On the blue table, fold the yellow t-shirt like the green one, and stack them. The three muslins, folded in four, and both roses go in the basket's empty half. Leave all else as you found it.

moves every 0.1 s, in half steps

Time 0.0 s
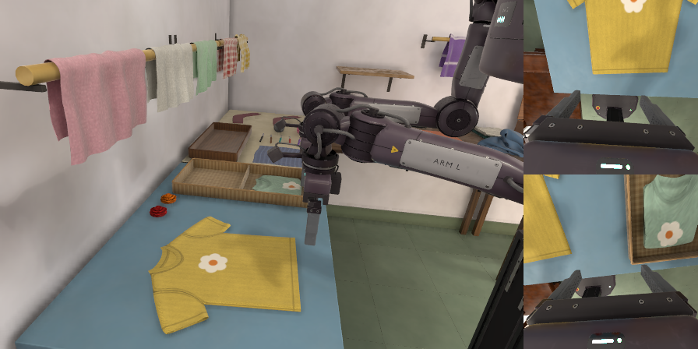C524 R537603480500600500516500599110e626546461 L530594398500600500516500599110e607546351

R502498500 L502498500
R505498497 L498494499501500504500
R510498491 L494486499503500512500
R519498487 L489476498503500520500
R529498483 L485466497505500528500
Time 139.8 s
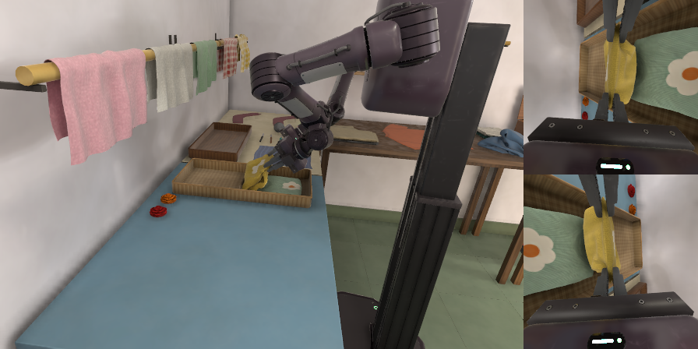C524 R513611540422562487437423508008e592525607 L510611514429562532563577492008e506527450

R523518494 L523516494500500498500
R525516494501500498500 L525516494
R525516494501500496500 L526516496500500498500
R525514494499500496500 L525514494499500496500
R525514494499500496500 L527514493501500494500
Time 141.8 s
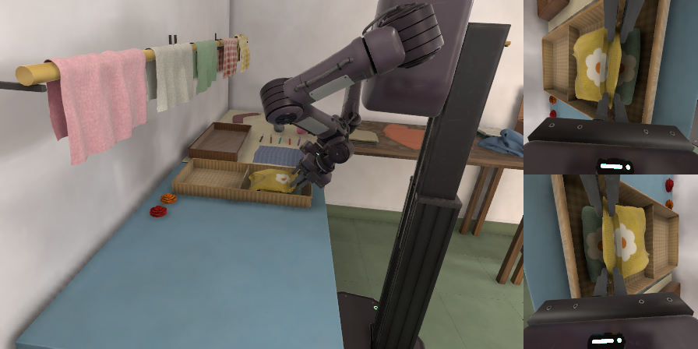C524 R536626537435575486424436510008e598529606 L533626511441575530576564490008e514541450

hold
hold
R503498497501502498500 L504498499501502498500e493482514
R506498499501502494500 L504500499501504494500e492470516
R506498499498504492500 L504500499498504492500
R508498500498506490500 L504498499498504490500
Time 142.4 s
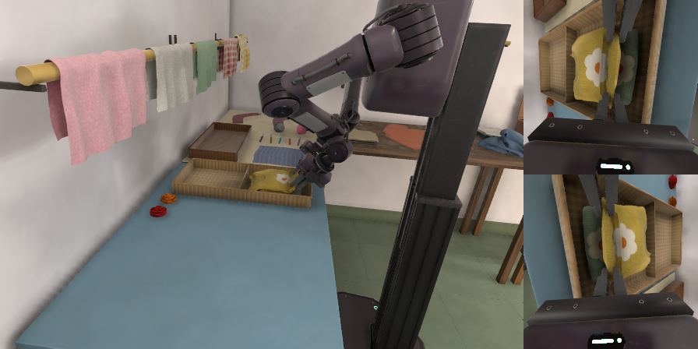C524 R537626537437577487422439512008e598528607 L533626511444577531578561488008e512537453

R510500498499506488500 L506498499499504488500e483458514
R510500498499504488500 L506498499499506488500
R510500498497504488500 L504500499497506488500
R510500500497504488500 L506500499497504488500
R510500498499504488500 L506500499497504488500
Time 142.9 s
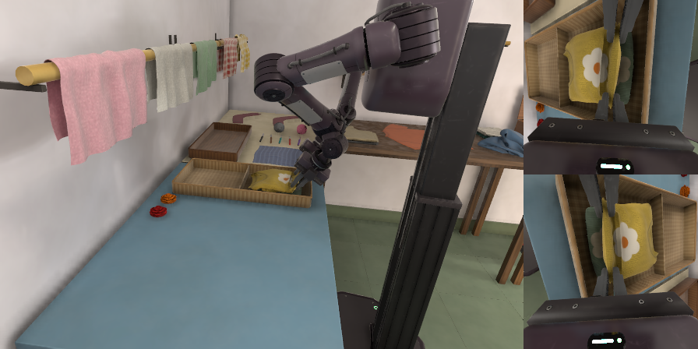C524 R539626537446583487416448517008e599526608 L534626511454583532584553484008e508527454

R510500498499504488500 L506500499497506488500
R508500498498504490500 L506500499499504488500
R508500500498504492500 L504500499500502490500
R508500498499502494500 L504500499499502494500
R506500499499502496500 L504500499499502496500
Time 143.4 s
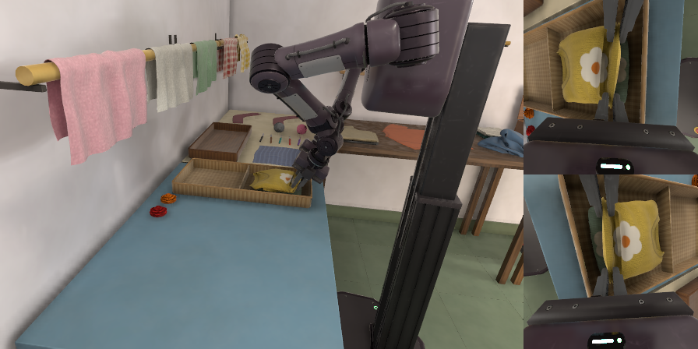C524 R541626537452587488413455520008e599524608 L535626511463587532587545480008e506523453

hold
R502498500501500498500
hold
R501500498
hold
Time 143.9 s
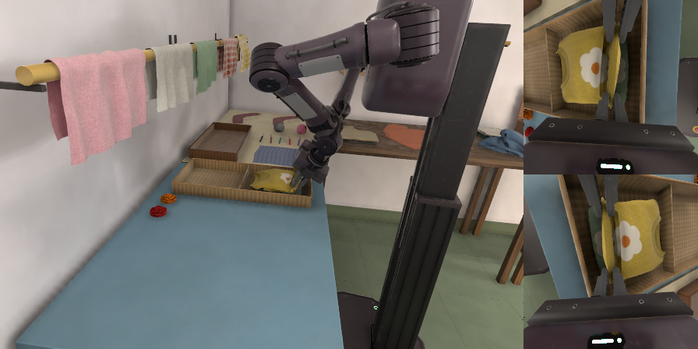C524 R541627537453588488412456521008e598524608 L535626511463587532587544479008e506522453

hold
R501498498500500500497 L501500498500500498497
R500498498500498500510 L501498496500498500503
R500498498500496500503 L501498496500496500500
R500498498500496500510 L503500497500496500511
R500498498 L501498498
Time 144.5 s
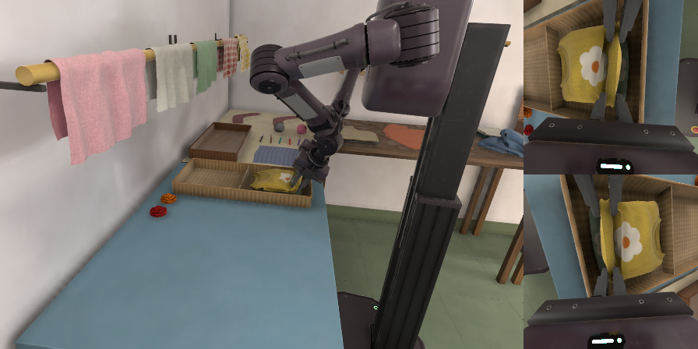C524 R541626537454588487412456519006e598524608 L535626511463588531588544481018e506523453

R499498496500498502519 L501496498500498500507
R499496496 L501496498500498502500e501498506
R503494497500498502518 L501494498501498504504
R508486498501500504500 L505486497501500504500
R512478497501500504500 L512480497500500502503
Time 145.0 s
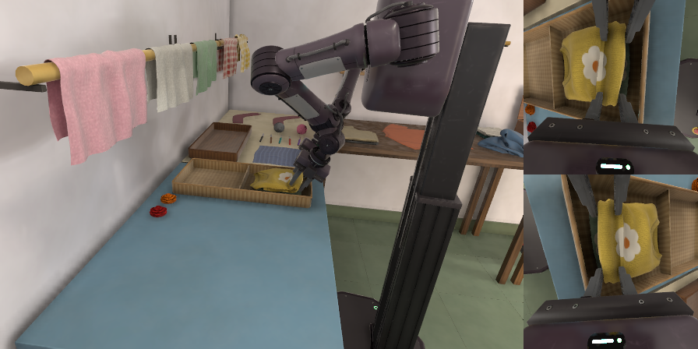C524 R541625537452587487413454518029e600523609 L536625511461587531587546482029e506524453

R511474495 L513474495
R510474498500500498504 L511472493
R510472500499500496500 L509472494499500496500
R509472502499500494500 L506472492499500494504
R505474503499500494500 L502474489501500496500e487480487
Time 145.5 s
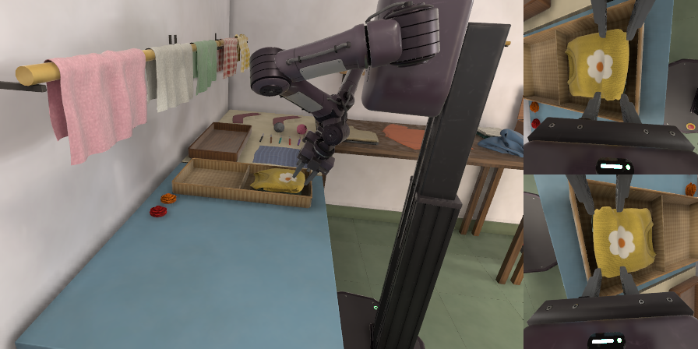C524 R544618537454588486412456518033e604518610 L538618510463588530588543482036e506524451

R499476504497498497504 L497476488503500495500
R495478505495496497500 L492480483503500495500
R491480506 L489480482503500497504
R490482509496498499500 L487482481503500497500
R490482509496496499504 L488482482503500497500
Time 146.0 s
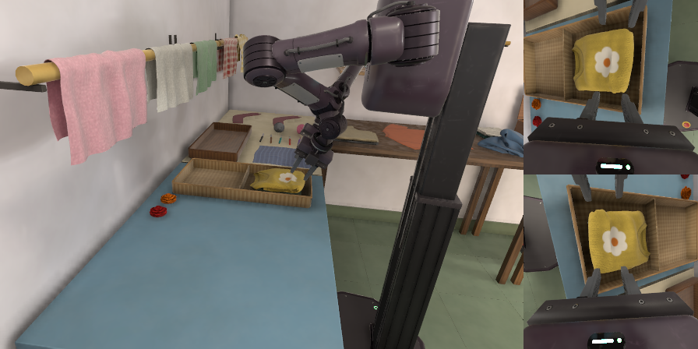C524 R542612539456588482410459517037e608513611 L536612506466588533590541483040e502517443

R490482511495496497500 L488480482503500497500
R490480509495496497500 L488480482505500497504
R490480509496496499500 L485480481505502497500
R491482506496496499503 L487482481503502497500e493466465
R491482506496496499500 L490484484503500497500e495470472
